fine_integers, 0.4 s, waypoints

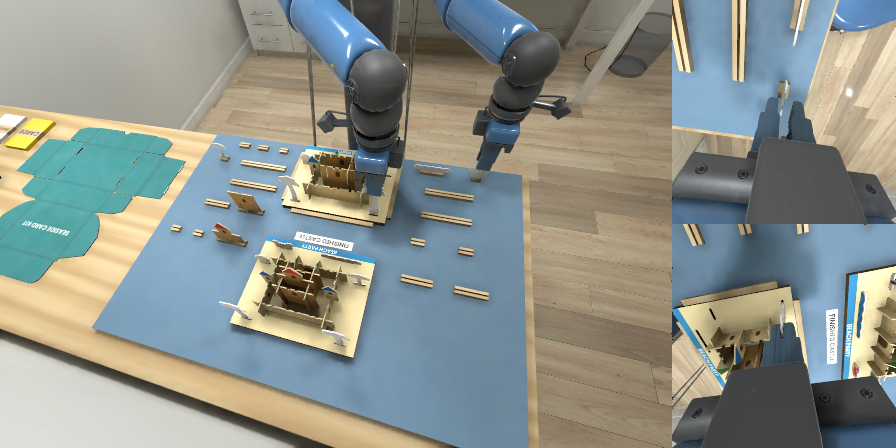R 491 154 943, 1 0 -100, 100 0 1, 2. L 338 361 896, 0 0 -100, -100 0 0, 15. Base. Camera 858 225 1421, -48 -22 -85, -27 96 -9
49081,15398,94262,22168,22156,133,180,33766,36111,89635,22180,-22237,40,1466,0,0,0

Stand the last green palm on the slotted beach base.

49042,15377,94100,22218,22211,220,0,33739,36026,89504,22213,-22211,-4,1466,53,5,-3
